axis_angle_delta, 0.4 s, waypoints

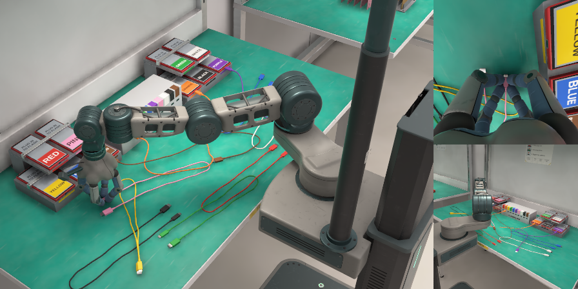R 576 329 18, 0 0 -100, 48 -88 0, 13, tips 0 -16 157, 16 0 156, 0 16 157, -16 0 156. Base. Camera -368 1107 1201, 44 -62 -64, -82 -58 0

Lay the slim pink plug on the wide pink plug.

position: -0.2 0.0 0.1; gripper: 0.0; thumb: 0.0 0.7 -0.4; index: -1.1 0.0 -0.6; middle: 0.0 -1.2 -0.7; ring: 1.2 0.0 -0.6
base: 0.0 0.0 0.0
